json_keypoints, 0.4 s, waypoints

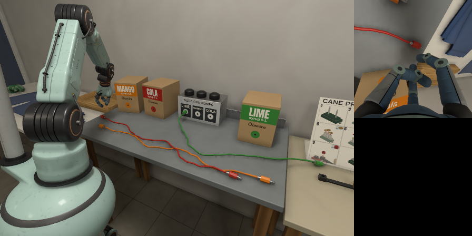R 440 364 99, 7 33 -94, 16 93 34, 25, tips 0 28 103, 14 8 146, -15 8 146. Base. Camera -274 -561 532, 78 45 -44, 49 -87 -2
{"arm": {"points": [432.0, 323.8, 212.2, 436.6, 343.1, 91.7, 443.8, 384.8, 107.1], "thumb": [0.0, 28.1, 102.5], "index": [14.5, 8.3, 146.4], "middle": [-14.5, 8.5, 146.4]}, "base": [0.0, 0.0, 0.000]}

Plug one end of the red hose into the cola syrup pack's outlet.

{"arm": {"points": [430.6, 334.1, 209.1, 434.7, 354.3, 88.7, 440.5, 395.9, 104.3], "index": [14.5, 8.2, 146.1], "middle": [-14.4, 8.1, 146.7]}, "base": [-0.1, 0.0, 0.000]}
